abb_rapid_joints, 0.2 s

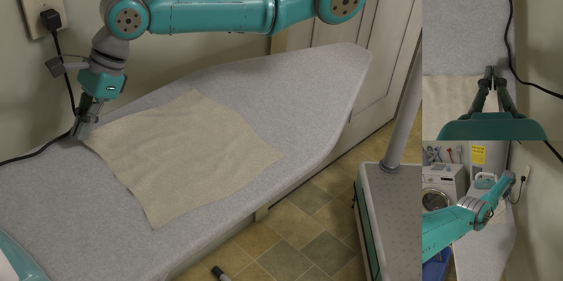R joints -22 64 34 10 -69 -23, 1147 386 916, 38 33 -86, 69 -72 3, 2. Camera 854 1068 1521, 5 -74 -67, -100 -7 0
MoveAbsJ [-22.2,64.4,33.8,9.9,-69.2,-23.2], vmax, fine, tool0;
g_MoveTo 1.6;

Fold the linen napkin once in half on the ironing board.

MoveAbsJ [-24.1,65.2,36.4,5.4,-74.0,-20.7], vmax, fine, tool0;
g_MoveTo 1.9;
